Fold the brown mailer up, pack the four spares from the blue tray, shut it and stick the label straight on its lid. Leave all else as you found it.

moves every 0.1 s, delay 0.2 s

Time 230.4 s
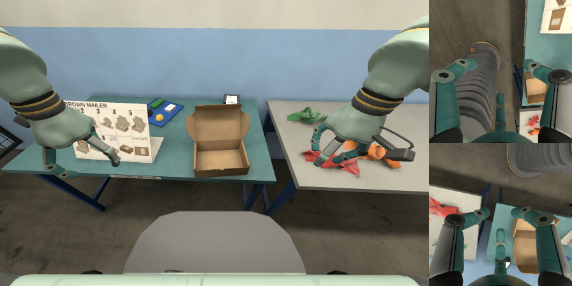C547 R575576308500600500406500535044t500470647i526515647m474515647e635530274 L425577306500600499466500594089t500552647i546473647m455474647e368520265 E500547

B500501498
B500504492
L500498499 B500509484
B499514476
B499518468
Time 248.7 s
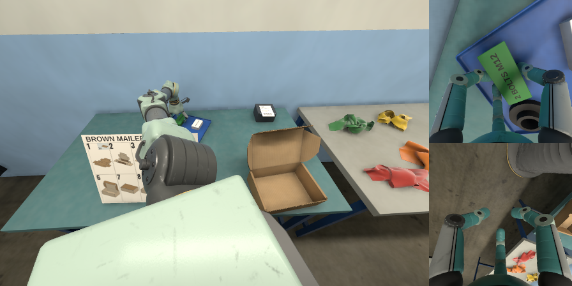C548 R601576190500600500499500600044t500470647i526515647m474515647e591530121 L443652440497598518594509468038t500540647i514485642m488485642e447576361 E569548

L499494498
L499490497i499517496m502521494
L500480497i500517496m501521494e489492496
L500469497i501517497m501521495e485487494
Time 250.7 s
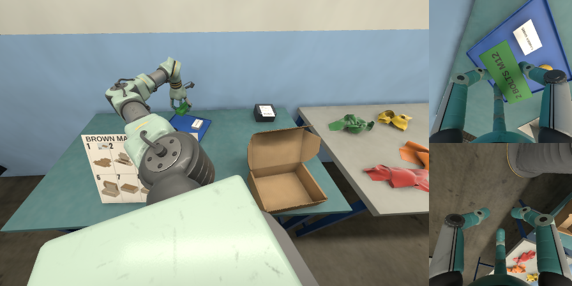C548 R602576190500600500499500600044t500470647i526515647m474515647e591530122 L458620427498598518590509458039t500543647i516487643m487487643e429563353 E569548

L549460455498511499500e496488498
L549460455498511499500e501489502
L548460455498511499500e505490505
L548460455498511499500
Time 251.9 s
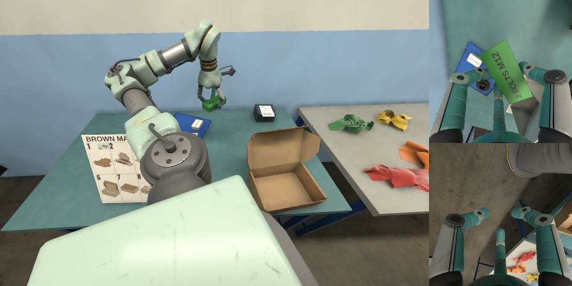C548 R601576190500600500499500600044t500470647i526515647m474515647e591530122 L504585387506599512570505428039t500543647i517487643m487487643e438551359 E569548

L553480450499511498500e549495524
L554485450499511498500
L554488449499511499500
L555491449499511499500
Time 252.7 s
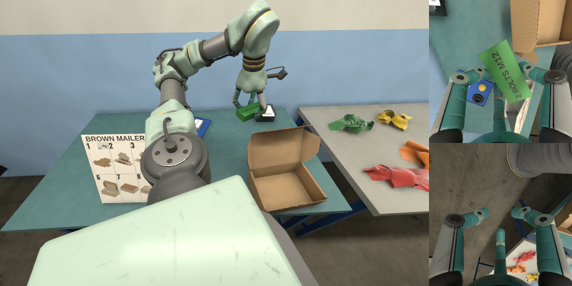C548 R601576190500600500499500600044t500470647i526515647m474515647e591530122 L538576357511599509551502414039t500543647i517488643m487487643e472548373 E569548

L555497449500512498500
L556504451500512498500
L556512454500512498500
L555523458500512498500
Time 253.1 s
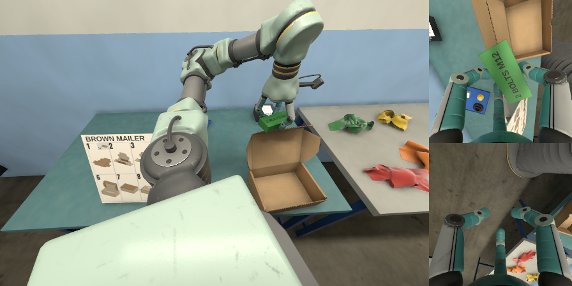C548 R601576190500600500499500600044t500470647i526515647m474515647e591530122 L555575341514599507540501408039t500543647i517488643m487487643e495547374 E569548

L553531462500512497500
L549541467499511497500
L546547472499510497500
L540555477500509498500
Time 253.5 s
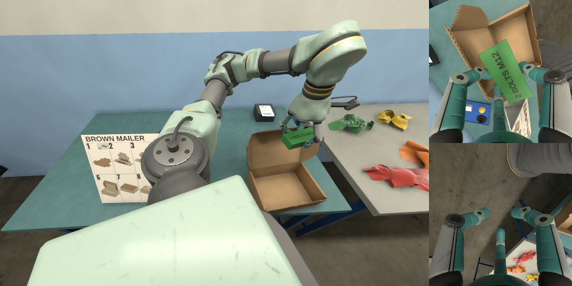C548 R601576190500600500499500600044t500470647i526515647m474515647e590530122 L572584329516599506528501404039t500543647i517488643m487487643e514551370 E569548

L534560482500508498500e525543487
L526566488
L519569493
L513572498500502499500
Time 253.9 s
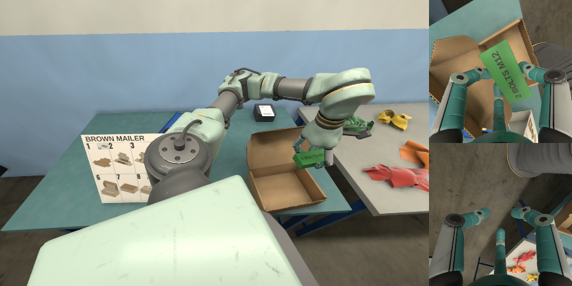C548 R601576190500600500499500600044t500470647i526515647m474515647e590530122 L584603323518598504519500402039t500543647i517488643m487487643e523563366 E569548

L508569500
L504551501
hold
hold
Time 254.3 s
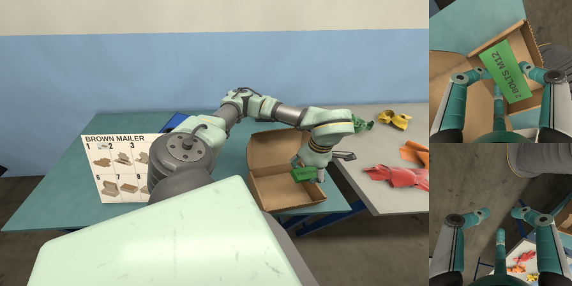C548 R601576190500600500499500600044t500470647i526515647m474515647e590530122 L588624322518598503518500402039t500543647i517488643m487487643e523576363 E569548

L499502500
hold
hold
hold
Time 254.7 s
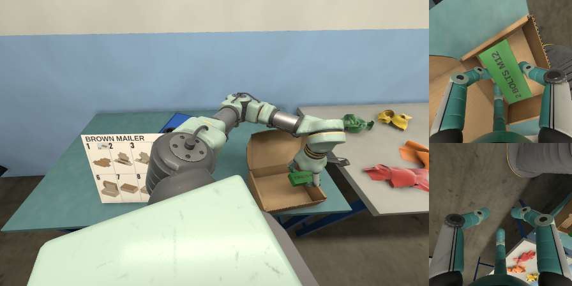C548 R601576190500600500499500600044t500470647i526515647m474515647e590530122 L589627322519598503518500402039t500543647i517488643m487487643e522578363 E569548

hold
L499498501
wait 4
R499497500
R499494500e501495501 Le501502498
R499490500e501491501 Le500500497
R498486500e501486501 L499499499e499497497
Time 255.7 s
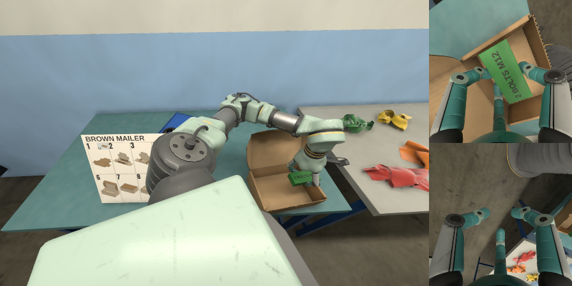C548 R601576190500600500499500600044t500470647i526515647m474515647e590529122 L589627322519598503518500402039t500543647i517488643m487487643e522578363 E569548

R498482500e502483501 Le498494496
R498478500e502479501 Le498492496
R499475499e502476501 Le497490496
R499473499e501474501 L499499500e497489495
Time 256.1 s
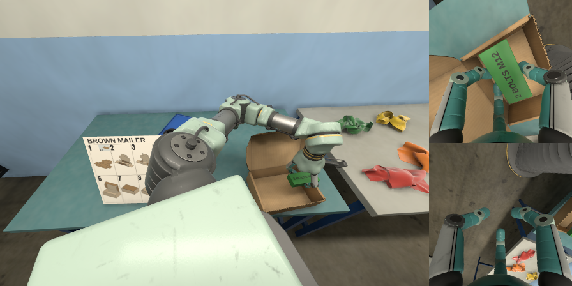C548 R601575190500600500499500600044t500470647i526515647m474515647e590529122 L589631322519598503518500402039t500543647i517488643m487487643e521581362 E569548

R499471499e501472501 Le497488495
R499470500e501471502 Le497488495
R498470500e501472502 Le497488495
R498471500e502473502 Le497488494
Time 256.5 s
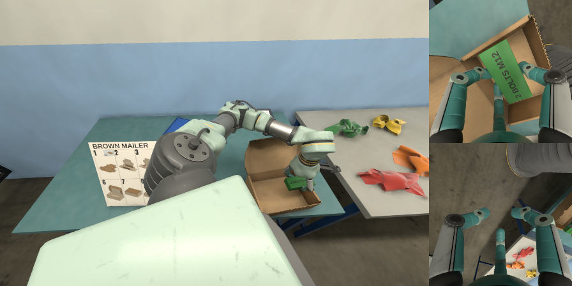C548 R601575190500600500499500600044t500470647i526515647m474515647e590528122 L589640322519598503518500402039t500543647i517488643m487487643e520585361 E569548

R498472500e502473502 Le497488494
R499474500e502474501 L499498500e497487494
R499477500e502476501 Li502516498m497520496e498488494
R499481500e502480501 L499498500e498490495
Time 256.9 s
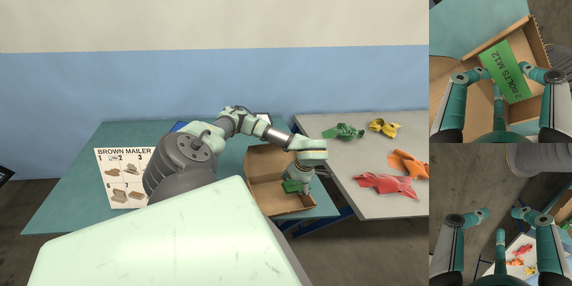C548 R601575190500600500499500600044t500470647i526515647m474515647e590528122 L589648322519598503518500402039t500543647i517488643m487487643e519590359 E569548

R499484500e502485501 Le499494495
R498488500e501489501
hold
hold
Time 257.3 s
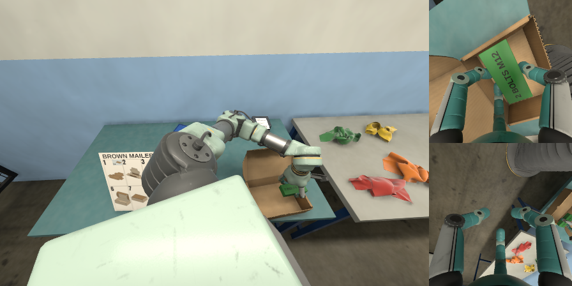C548 R601576190500600500499500600044t500470647i526515647m474515647e590530122 L589655322519598503518500402039t500543647i517487644m486487644e518594358 E569548

hold
hold
hold
L500497500 B499500500
L502497500 B498501500
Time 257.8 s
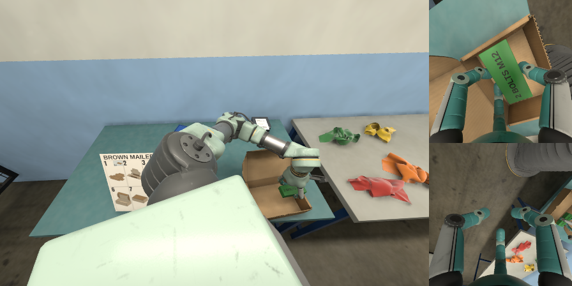C548 R601576190500600500499500600044t500470647i526515647m474515647e590530122 L589656322519598503518500402039t500543647i517487644m486487644e518595358 E569548

L503497500 B496502500
L505497500 B494502500
L507497500 B493502500
L510497500 B492503500
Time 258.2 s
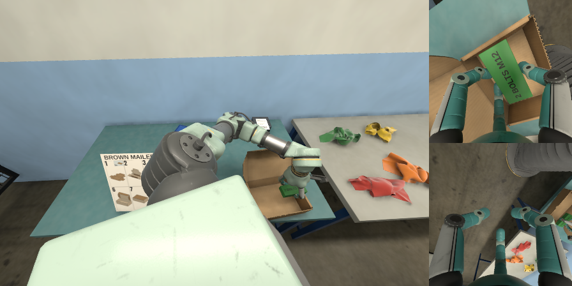C548 R600576190500600500499500600044t500470647i526515647m474515647e590529122 L589656322519598503518500402039t500543647i517487644m486487644e518594358 E569548

R499498499 L512498500 B490503500
L514498500 B489504500
L515498500 B488504501
L517497500 B487504501
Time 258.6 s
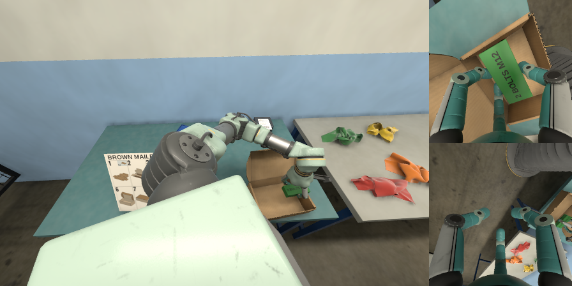C548 R601576190500600500499500600044t500470647i526515647m474515647e590529122 L594656323519598503518500402039t500543647i517487644m486487644e521594356 E569548

L518498500 B486505500
L520497499i502517496 B485505500
L520498501 B485505500
L521498501 B484505500
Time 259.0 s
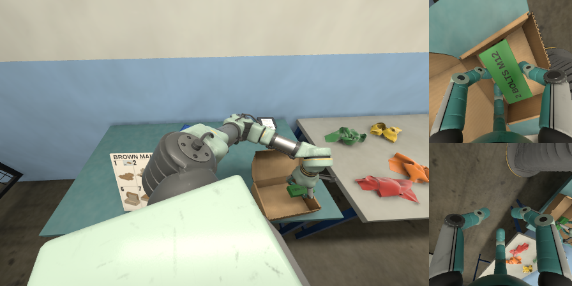C548 R601576190500600500499500600044t500470647i526515647m474515647e590529122 L599655322519598503518500402039t500543647i517487644m486487644e526594354 E569548

L522498501 B484506500
L522498500 B484506501
L522497500 B484505501
L522498500 B484505500
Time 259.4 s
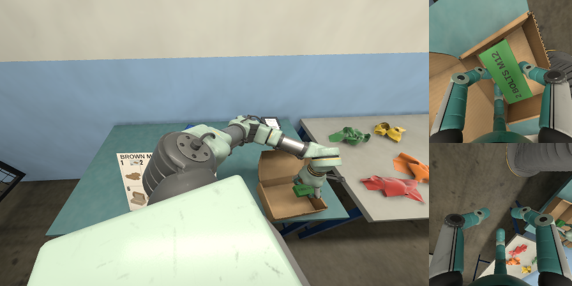C548 R601576190500600500499500600044t500470647i526515647m474515647e590529122 L607656323519598503518500402039t500543647i517488644m486487644e532594351 E569548

L521497500 B485505500
L521497500 B485505500
L519498501 B486505500
L519498500 B487505500
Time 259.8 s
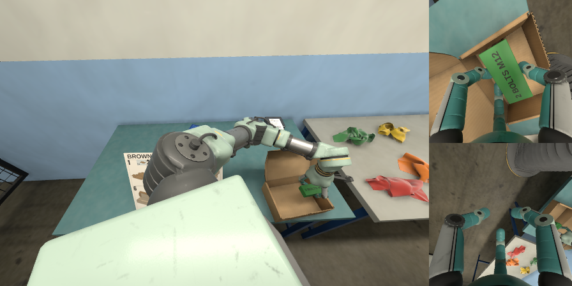C548 R601576190500600500499500600044t500470647i526515647m474515647e590529122 L614655323519598503518500402039t500543647i517488644m486487644e537593348 E569548

L517498501 B487504501
L516498500 B488504501
L514498500 B490504500
L513497499 B491503500
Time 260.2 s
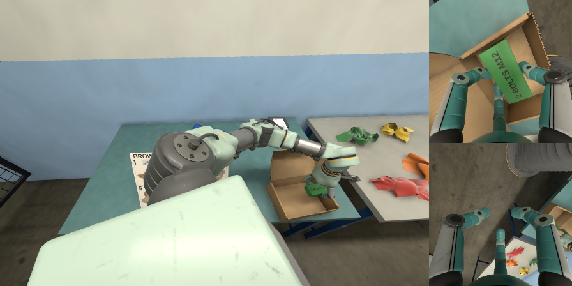C548 R601576190500600500499500600044t500470647i526515647m474515647e590529122 L620656323519598503518500402039t500543647i517488644m486487644e542592344 E569548

L511498500 B492502500
L509498500 B494502500
L507498500 B496502500
L505498501 B497501500
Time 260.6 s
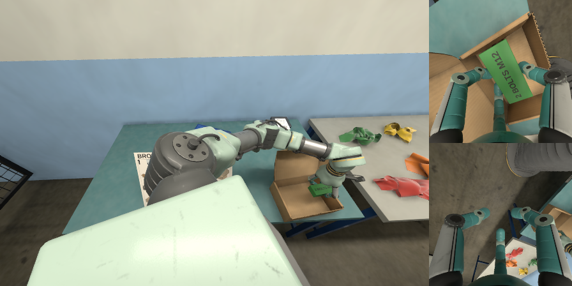C548 R601575190500600500499500600044t500470647i526515647m474515647e590529122 L624655323519598503518500402039t500543647i517488644m486487644e545591342 E569548

hold
hold
hold
hold
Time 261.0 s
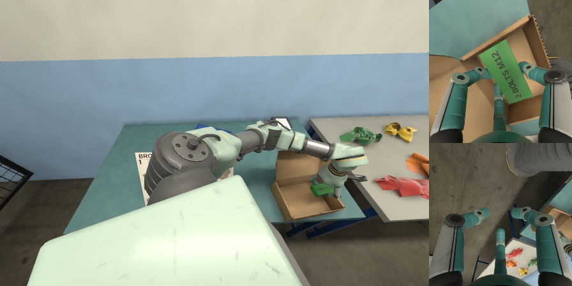C548 R601576190500600500499500600044t500470647i526515647m474515647e590529122 L625656323519598503518500402039t500543647i517488644m486487644e546591340 E569548

hold
hold
L497516497500496500500e502504494
L496534494500494500500e504508490
L495547494500494500500e504514486
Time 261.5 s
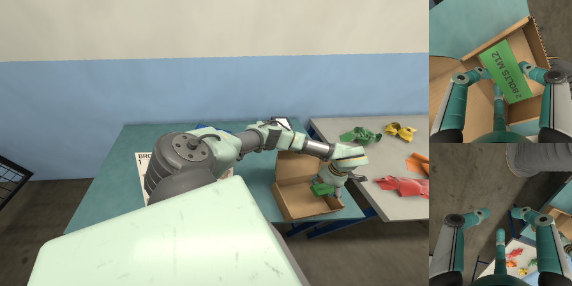C548 R601576190500600500499500600044t500470647i526515647m474515647e590529122 L625656323519598504518500402039t500543647i517488644m486487644e546591340 E569548

L497547496
L498542499
L498536499499499499500
L497529500
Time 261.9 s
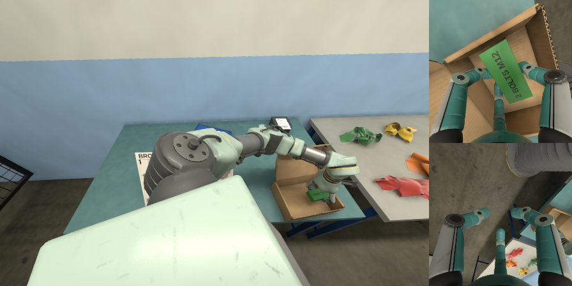C548 R601575190500600500499500600044t500470647i526515647m474515647e590529122 L625669322518598505523500403039t500543647i517488644m486487644e547596336 E569548

L498521500
L498513500
hold
hold
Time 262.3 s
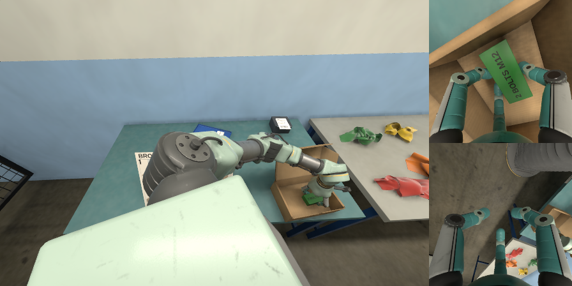C548 R601575190500600500499500600044t500470647i526515647m474515647e590529122 L624679321519598504524499403039t500543647i517488644m486487644e547600333 E569548

hold
hold
L498499500t500477494i500509498m501512497
Lt500492498i500504499m500504499
Lt500501500i501500500m499500500
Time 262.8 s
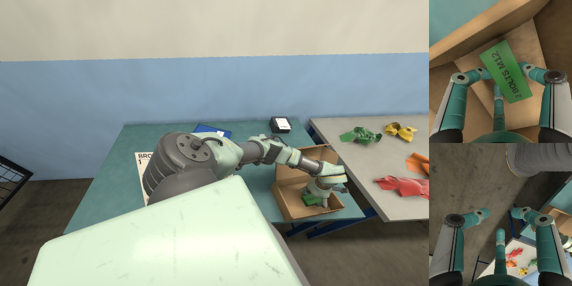C548 R601575190500600500499500600044t500470647i526515647m474515647e590529122 L624680321519598504524499403039t500543647i517487644m486487644e547600332 E569548

L499499500t500502500i502500500m498500500
L499497500t500503500i504499500m496499500
L499495500t500503500i505498500m496498500
L498490500t500511500i522490502m477490502
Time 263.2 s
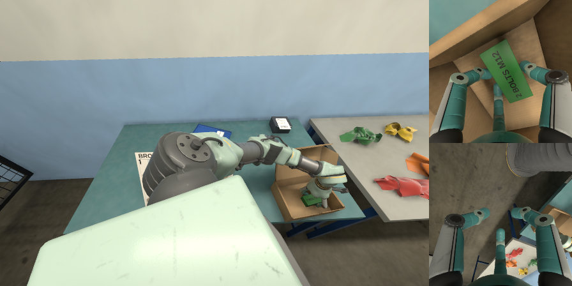C548 R601575190500600500499500600044t500470647i526515647m474515647e590529122 L624680321519598504524499403044t500546647i518486644m485486644e547600332 E569548

L498482501t500513500i526488502m471488502
L497463501t500508500i521490502m476490502
L496444501t500500499
L494430500t500495500
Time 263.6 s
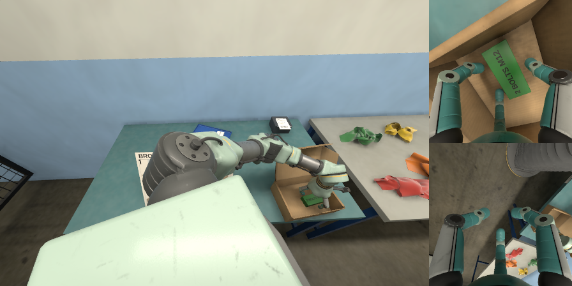C548 R601575190500600500499500600044t500470647i526515647m474515647e590529122 L624676321519598504524499403086t500558647i541476646m460475646e547598335 E569548

L490424501500499501500t500495500m498500500
L484423502500498501500e495461527
L478424504499497501500i501500500e491462528
L470427506499496501500e486463529
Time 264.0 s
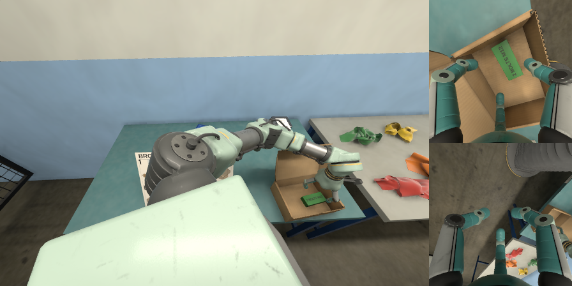C548 R601575190500600500499500600044t500470647i526515647m474515647e590529122 L622654322519598505525500403089t500553647i545474646m455474646e545586344 E569548

L463430508498494502500e481463530
L457433509498493502500e477464530
L453435510498492502500e473466529
L451438512498492502500
